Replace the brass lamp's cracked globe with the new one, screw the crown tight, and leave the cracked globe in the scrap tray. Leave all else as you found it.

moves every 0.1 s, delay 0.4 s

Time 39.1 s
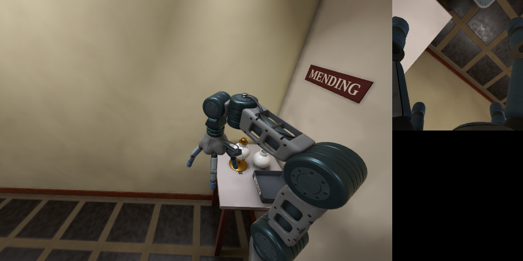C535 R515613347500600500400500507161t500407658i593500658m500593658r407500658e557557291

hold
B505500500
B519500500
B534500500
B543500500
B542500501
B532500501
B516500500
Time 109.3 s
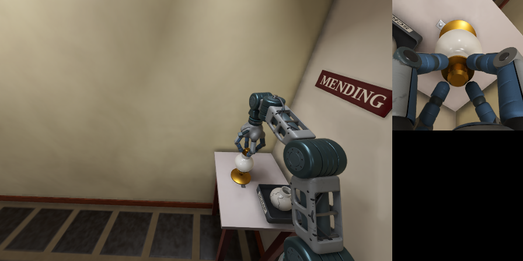C535 R564625383500600500501500600042t500470657i530500657m500530657r469500657e572569312

R499500500500446500500
R500500500500446500500e497501509
R500500500500446500500t500505500i495500500m500496500r505500500
R499501500499446500500
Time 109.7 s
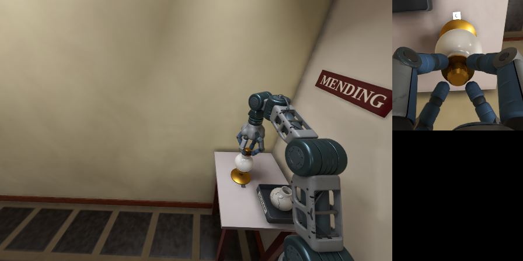C535 R565625383500600500429500571042t500470657i530500657m500530657r469500657e574569314

R500500499499449500500t500505500i495500500m500496500r505500500
R501500500500455500500t500505500i495500500m500496500r505500500
R500500500500464500500t500505500i495500500m500496500r505500500
R500500500500475500500t500505500i495500500m500496500r505500500
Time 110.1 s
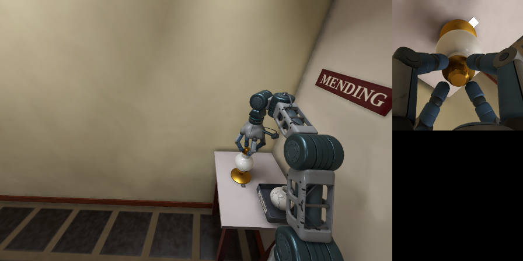C535 R564624383500600501400500498040t500470657i529500657m500530657r470500657e573568317

Rt500505500i495500500m500496500r505500500
R500500500500504500500t500499500i500500499m500498500r500500499
R500500500500519500500t500507497i489500495m500490496r510500495
R500500500500534500500t500514492i479500488m500480489r521500488
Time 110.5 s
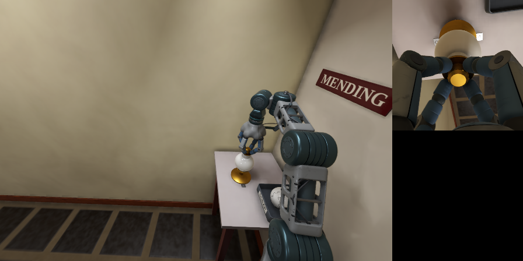C535 R564624383500600500422500437028t500477657i523500657m500525657r476500657e572567319

R500500500500545500500i478500488m500480489r521500489
R500500500500552500500t500515492i476500487m500478488r523500488
R500499500500555500500t500516491i474500485m500476486r525500486
R499499500500556500500t500518490i471500483m500473484r527500484
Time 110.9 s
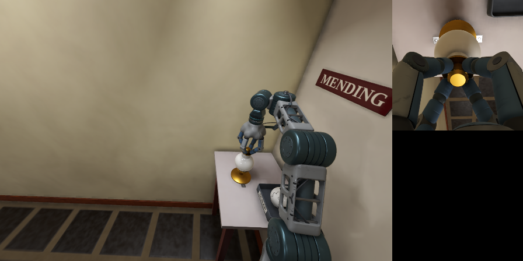C535 R564624383500600500421500439025t500479658i522500658m500522658r478500657e572567319

R499499500500557500500
R499499500500557499500
R500499500500557499500
R500499500501556500500
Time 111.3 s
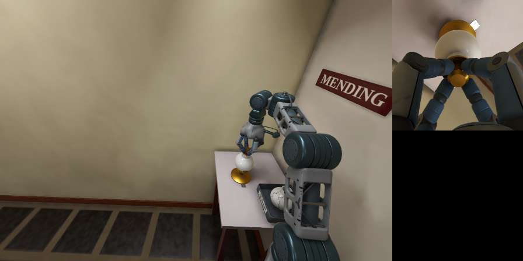C535 R564624383500600500400500506022t500480657i521500657m500521657r480500656e573567317

R500499500501556500500
R500499501500557500500
R500499501500557500500e496502497
R500499501500557500500
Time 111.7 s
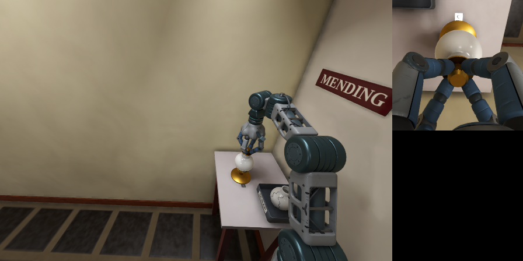C535 R564624383500600499438501578022t500480656i520500657m500521657r480500656e573568314

R500499501500557500500
R500499501500557500500
R500499500501556500500
R500499500501556500500
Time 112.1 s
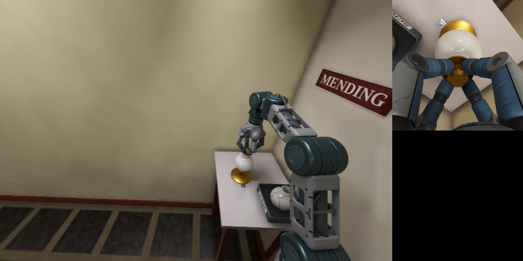C535 R565624383500600500516500599022t500480656i520500657m500521657r480500656e572567312

R500499500500557500500
R500499500500557500500
R500499500500556499500
R500499500500556499500
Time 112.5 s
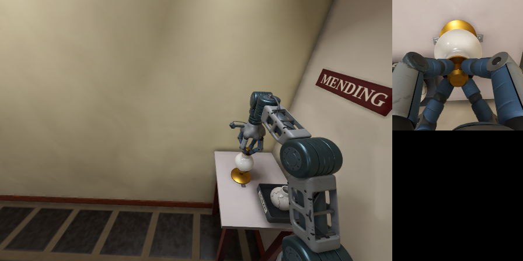C535 R564624383500600500584500555022t500480656i520500657m500521657r480500656e569568312

R500499500500557500500e491498507
R500499500500557500500
R500499500500552500500t500510495i483500491m500484492r516500492
R500499500500544499500t500501499i498500499m500499499r501500499
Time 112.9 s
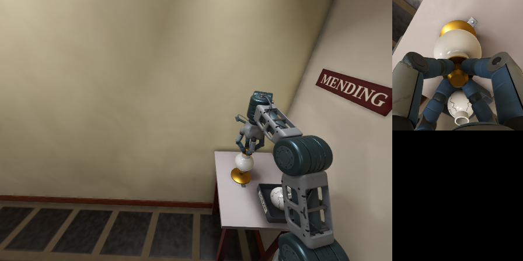C535 R564624383500600500597500475022t500480656i520500657m500521657r480500656e565568315

R500499499500531499500t500498500i502500500m500502500r498500500
R500499499499515500500t500496500i504500500m500504500r496500500
R500500499499504500500t500492500i508500500m500507500r493500500
Rt500491500i508500500m500507500r492500500
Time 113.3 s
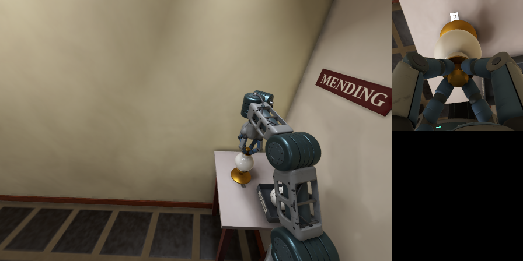C535 R564624383499600500548501412022t500480656i520500657m500521657r480500657e562568319

Rt500494500i506500500m500505500r495500500
R500500500500498500500
R500500500500488500500t500500501
R500500500500476500500
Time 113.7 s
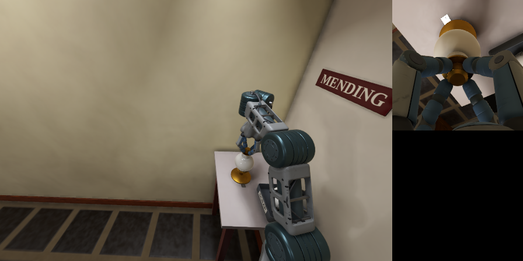C535 R564624383500600500521500402031t500476657i525500657m500525657r475500657e559568320

R500500500500461500500
R501500500500450500500
R501500500500445501500r499500501
R500499500500445501500
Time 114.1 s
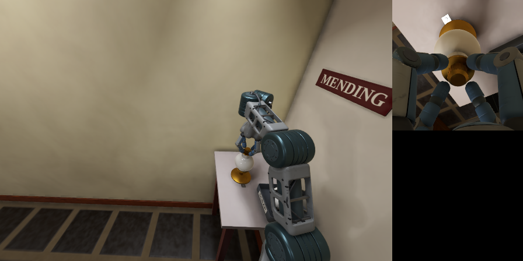C535 R564624383500600500527500404042t500470657i530500657m500530657r470500657e560568320

R500499500500444501500
R500499500501444500500
R501499500501445501500
R500498500500445501500
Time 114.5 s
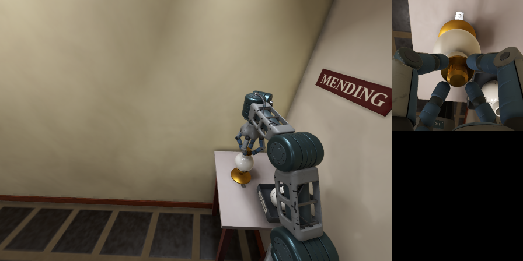C535 R564624383500600500581499442042t500470658i530500657m500530657r470500657e563568317

R500499500500444500500
R500499501500444500500
R501498501500445500500
R501498501500445501500
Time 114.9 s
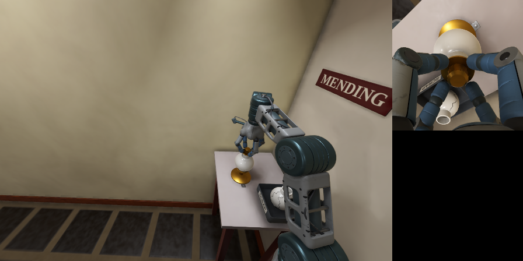C535 R564624383500600500598500520042t500470658i530500657m500530657r469500658e567568313

R499499501500444500500
R500500500500444500500
R501501499500445500500
R500502500500445500500
